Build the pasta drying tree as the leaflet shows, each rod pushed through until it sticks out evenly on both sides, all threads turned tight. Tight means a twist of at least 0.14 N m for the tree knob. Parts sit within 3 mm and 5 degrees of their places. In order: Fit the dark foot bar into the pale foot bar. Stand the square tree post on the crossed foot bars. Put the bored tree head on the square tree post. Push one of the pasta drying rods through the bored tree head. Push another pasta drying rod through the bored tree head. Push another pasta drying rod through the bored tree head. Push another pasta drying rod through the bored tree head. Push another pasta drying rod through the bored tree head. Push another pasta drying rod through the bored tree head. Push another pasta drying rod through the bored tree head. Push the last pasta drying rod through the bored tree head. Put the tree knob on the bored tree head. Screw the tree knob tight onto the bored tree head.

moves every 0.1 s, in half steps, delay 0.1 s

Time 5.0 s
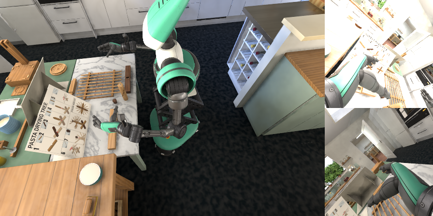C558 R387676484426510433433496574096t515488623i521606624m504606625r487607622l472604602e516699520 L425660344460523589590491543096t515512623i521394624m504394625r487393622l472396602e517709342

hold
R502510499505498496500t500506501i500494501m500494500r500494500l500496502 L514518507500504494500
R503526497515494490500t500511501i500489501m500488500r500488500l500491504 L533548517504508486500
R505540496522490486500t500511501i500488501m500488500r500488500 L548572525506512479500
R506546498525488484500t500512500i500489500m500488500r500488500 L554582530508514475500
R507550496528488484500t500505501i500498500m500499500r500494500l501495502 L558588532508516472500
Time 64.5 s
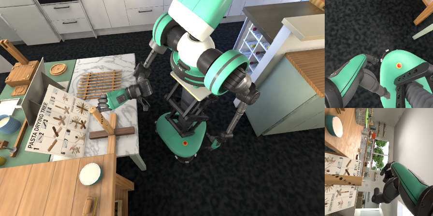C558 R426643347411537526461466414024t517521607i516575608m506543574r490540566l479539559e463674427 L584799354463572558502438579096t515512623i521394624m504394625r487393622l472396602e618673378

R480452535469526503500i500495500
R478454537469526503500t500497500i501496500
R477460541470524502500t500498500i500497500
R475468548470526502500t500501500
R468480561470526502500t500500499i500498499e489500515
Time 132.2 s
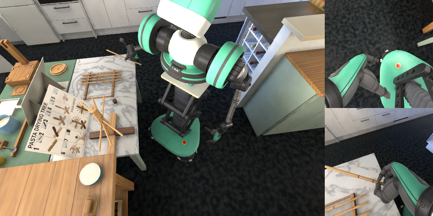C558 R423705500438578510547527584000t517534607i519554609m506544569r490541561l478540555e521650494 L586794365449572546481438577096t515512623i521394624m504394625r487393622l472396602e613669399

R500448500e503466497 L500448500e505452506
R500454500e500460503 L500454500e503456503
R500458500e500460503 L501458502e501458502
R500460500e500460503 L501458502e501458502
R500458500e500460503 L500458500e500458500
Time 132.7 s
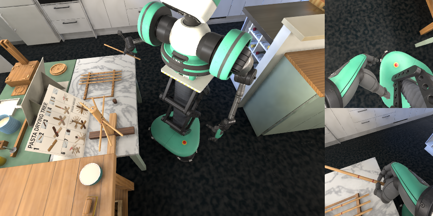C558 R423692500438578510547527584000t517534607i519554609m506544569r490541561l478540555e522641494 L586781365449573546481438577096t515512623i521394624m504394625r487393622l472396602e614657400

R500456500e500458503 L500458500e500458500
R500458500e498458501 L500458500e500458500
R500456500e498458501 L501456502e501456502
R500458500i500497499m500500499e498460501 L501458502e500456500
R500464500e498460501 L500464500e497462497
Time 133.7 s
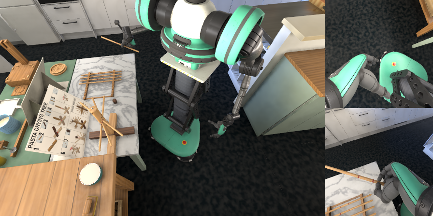C558 R423676500438578510547527584000t517534607i519554609m506544568r490541561l478540555e521624494 L586764366449572546481438576096t515512623i521394624m504394625r487393622l472396602e613640400

R500496500
B500501501
B502505504
B505512508
L500500497 B509520513
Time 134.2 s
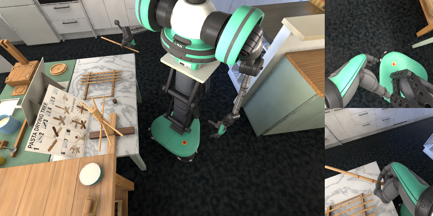C558 R423677499438578510547527584000t517534607i519554609m506544568r490541561l478540555e522624494 L587764366449573546481438576096t515512623i521394624m504394625r487393622l472396602e614640400

R504494492503500500500 B512528518
B515536523
B517543527
B520550531
B522555534
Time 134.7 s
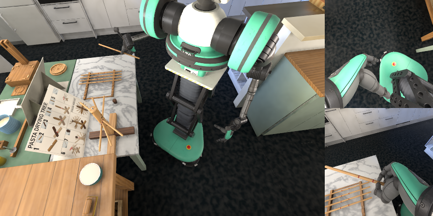C558 R425677476438578506541526588000t517534607i519554609m506544568r490541561l478540555e524624478 L598764355446573542476438575096t515512623i521394624m504394625r487393622l472396602e623640391

B524560538
B525563540
B526566542
B526568543
B527570544
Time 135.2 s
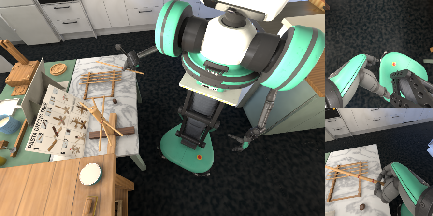C558 R435676433437578497528526592000t517534607i519554609m506544568r490541561l478540555e532624448 L623764336440573534466438571096t515512623i521394624m504394625r487393622l472396602e642640375

L501500502 B527570544
B526568543
B525566541
B525563539
B524558537
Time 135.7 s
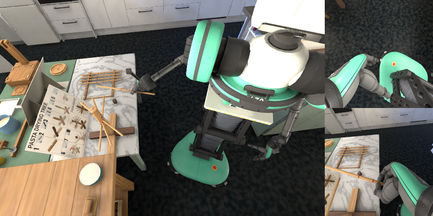C558 R453676386438578488514526596000t517534607i519554609m506544568r490541561l478540555e547625416 L654765319436572525455438565096t515512623i521394624m504394625r487393622l472396602e667640361

B521553534
B519548531
B517542527
B514534522
B511527517
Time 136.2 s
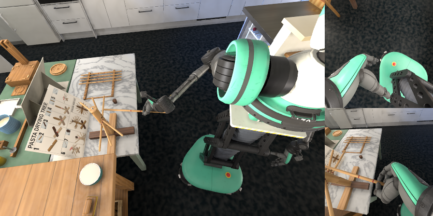C558 R472676352440578481502526597000t517534607i519554609m506544568r490541561l478540555e561625393 L679765309433572517448438559096t515512623i521394624m504394625r487393622l472396602e687640352

B508519512
B505511507
hold
hold
hold
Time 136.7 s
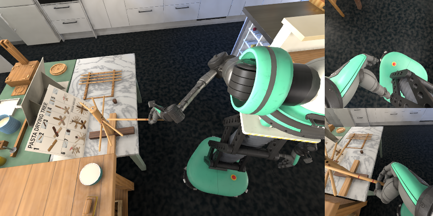C558 R479676341441578478498526597000t517534607i519554609m506544568r490541561l478540555e567624386 L687765307432572514446438557096t515512623i521394624m504394625r487393622l472396602e694640350

hold
hold
hold
hold
hold
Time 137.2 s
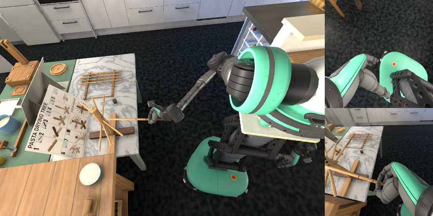C558 R479676342441578478499526597000t517534607i519554609m506544568r490541561l478540555e566624386 L687765307433572514446438557096t515512623i521394624m504394625r487393622l472396602e694640350

R498492486492510499500e503526482
R500484469483518499500e498544467
R501478455479524497500e491554458
R502478453479526497500e490558451
R499484459480524498500e490552451
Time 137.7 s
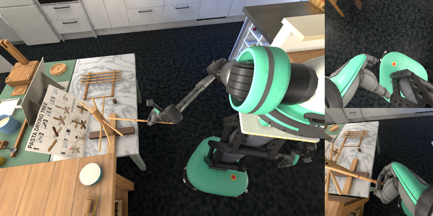C558 R478674336439576477509535593000t517534607i519554609m506544568r490541561l478540555e566632381 L687764307433572514446438557096t515512623i521394624m504394625r487393622l472396602e693640350

R493498467482520497500
R485512482487512498500
R481524493493508498500
R483526499
R487520500
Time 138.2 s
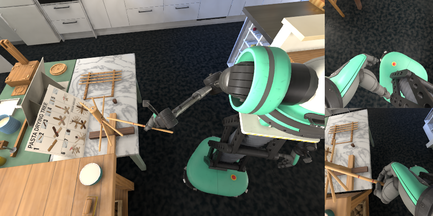C558 R476674329437574477524547585000t517534607i519554609m506544568r490541561l478540555e563641371 L687764307433572514446438557096t515512623i521394624m504394625r487393622l472396602e693640350

R493510501
R497504500
hold
hold
hold
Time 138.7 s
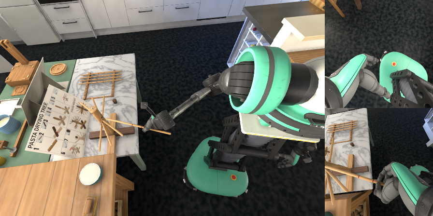C558 R474677330437574477524547585000t517534607i519554609m506544568r490541561l478540555e562642370 L687764307433572514446438557096t515512623i521394624m504394625r487393622l472396602e693640350

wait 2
R490504506500500503500
R478508511
R476508512e488496505
R478504508
R481500506
R484500503
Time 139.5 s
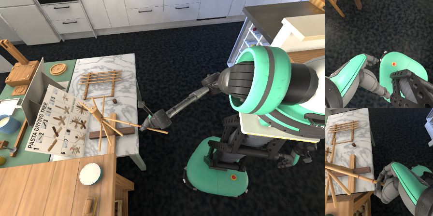C558 R469678332436573477523547585000t517534607i519554609m506544568r490541561l478540555e560641371 L687764307433572514446438557096t515512623i521394624m504394625r487393622l472396602e693640350

R484500503
R484498503
R485498504
R490500503
hold
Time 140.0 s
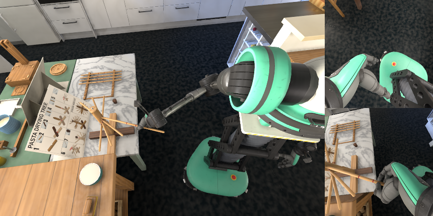C558 R465678333436573477523547585000t517534607i519554609m506544568r490541561l478540555e557642370 L687764307433572514446438557096t515512623i521394624m504394625r487393622l472396602e693640350

Ri501496497
R500498500
hold
hold
hold
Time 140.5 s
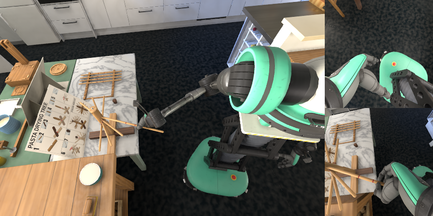C558 R465678333436573477523547585000t517534607i519554609m506544568r490541561l478540555e557642370 L687764307433572514446438557096t515512623i521394624m504394625r487393622l472396602e693640350

R487498503
R471496506499498498500
R457496511499498496500e462496498
R448496513498498494500e455494499
R441496513499496493500e451494494
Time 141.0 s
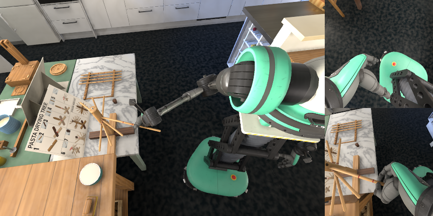C558 R460678334437574476523547585000t517534607i519554609m506544568r490541561l478540555e553642370 L687764307433572514446438557096t515512623i521394624m504394625r487393622l472396602e693640350

R436498515498496494500e450494490
R435498516e450490490
R433500517
R432498516
R435500516502500499500
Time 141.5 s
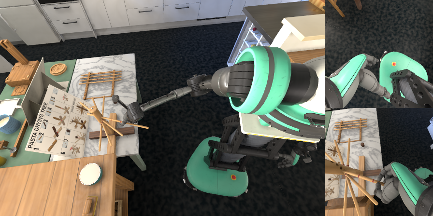C558 R443678339441576474523547585000t517534607i519554609m506544568r490541561l478540555e540640368 L687764307433572514446438557096t515512623i521394624m504394625r487393622l472396602e693640350

R448500513
R462500508
R481500506
R494500502
R500500500
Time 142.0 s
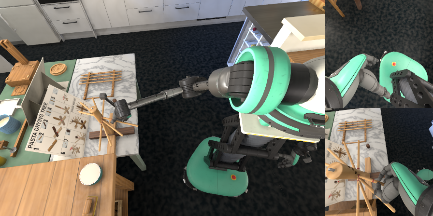C558 R431678342442577474524547585000t517534607i519554609m506544568r490541561l478540555e531638364 L687764307433572514446438557096t515512623i521394624m504394625r487393622l472396602e693640350

hold
hold
R487500503e490492503
R475500508
R467498510
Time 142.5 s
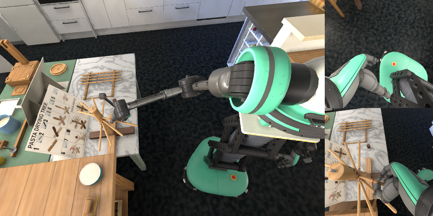C558 R429678342441577474523547585000t517534607i519554609m506544568r490541561l478540555e530638364 L687764307433572514446438557096t515512623i521394624m504394625r487393622l472396602e693640350

R461498510
R462500508
R467500507
R477500507
R483498504
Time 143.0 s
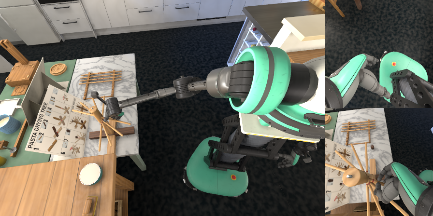C558 R420678345441577474524547585000t517534607i519554609m506544568r490541561l478540555e524635362 L687764307433572514446438557096t515512623i521394624m504394625r487393622l472396602e694640350

R491500502
hold
hold
R502502499
hold
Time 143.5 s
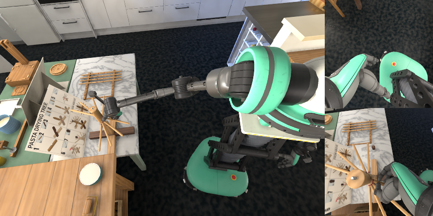C558 R419678345441577474524547585000t517534607i519554609m506544568r490541561l478540555e522634361 L687764307433572514446438557096t515512623i521394624m504394625r487393622l472396602e694640350

hold
Rt500503498i501497499
hold
hold
Rt500501499i500498499
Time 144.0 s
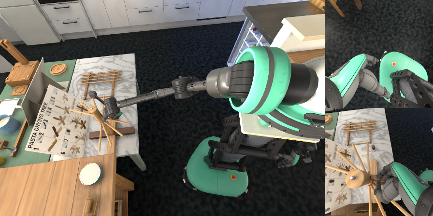C558 R419679345441577474524547585000t518534607i520554609m506544568r490541561l478540555e522635361 L687764307433572514446438557096t515512623i521394624m504394625r487393622l472396602e694640350

Rt500499500i500500499
Ri500501499
Rt500498500i500502499
Rt500497500i499503500
Rt500496500i499506500m500500501r500500501l500500501
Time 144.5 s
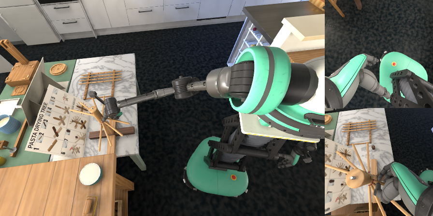C558 R419679345441577474524547585002t518533607i519555608m506544568r490541561l478540555e522635361 L687764307433572514446438557096t515512623i521394624m504394625r487393622l472396602e694640350

Rt500494500i499510500m500500503r500500502l500500502
Rt500497500i499508500m500501503r500499504
Rt500499500m500500504l500500502
Rt500501500m500500503l500500502
Rt500501500m500500503r500500502
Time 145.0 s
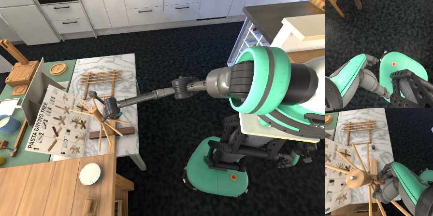C558 R419679345441577474524547585012t518528607i518565608m506544572r490540564l478540557e522635361 L687764307433572514446438557096t515512623i521394624m504394625r487393622l472396602e694640350

hold
Rm500500501l501499501
Rl501499501
hold
R508490504t500499500i500501500
R521472509
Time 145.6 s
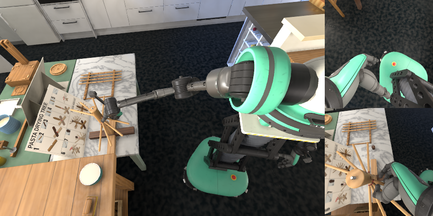C558 R419679345441577474524547585011t518528607i518565608m506544574r490540566l479539559e522635361 L687764307433572514446438557096t515512623i521394624m504394625r487393622l472396602e694640350

R531462518503498500500e526496531
R538462526507494502500e532492538
R540472532513488502500e538492541
R541484536520482502500e543490545
R538494539524480501500
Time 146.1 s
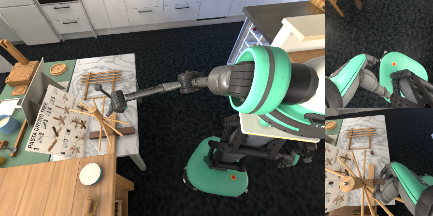C558 R428671351442578476518541589012t518527607i518566608m506544574r490540566l479539559e529634368 L687764307433572514446438557096t515512623i521394624m504394625r487393622l472396602e693640350

R535498538525480502500
R530500532523482502500
R522500523517486501500e531496518
R512500514510492499500e518502506
R505500506
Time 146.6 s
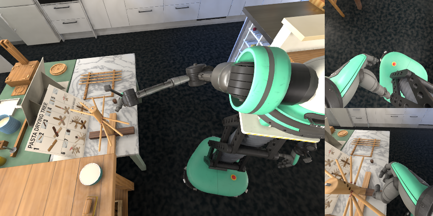C558 R436670359444581482503524597012t518527607i518566608m506544574r490540566l479539559e539631377 L687764307433572514446438557096t515512623i521394624m504394625r487393622l472396602e693640350

hold
hold
hold
hold
B499497499
B497494498
